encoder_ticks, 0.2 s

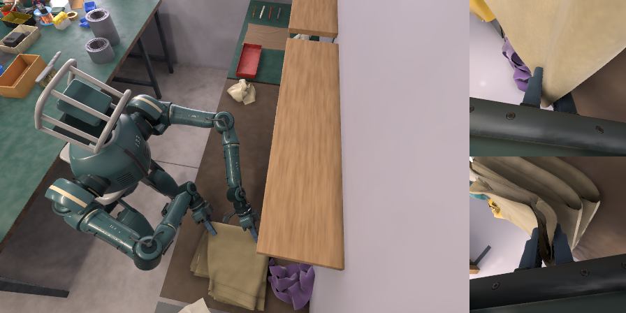R joints 85 6 -112 106 -144 106 72, 473 -43 841, 75 -36 -56, -20 68 -70, 16. L joints 88 21 -114 79 40 -26 129, 649 9 839, 68 -43 -60, -20 68 -71, 16. Torso joints 326. Base. Camera 681 -281 1929, -23 48 -85, 90 43 0
3016,2120,768,3248,406,3259,2864,16,3054,2281,756,2948,2498,1755,3519,16,326,0,0,2048

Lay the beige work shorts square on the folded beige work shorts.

3045,2116,747,3255,433,3243,2884,34,3060,2275,755,2945,2508,1753,3516,34,326,0,0,2048
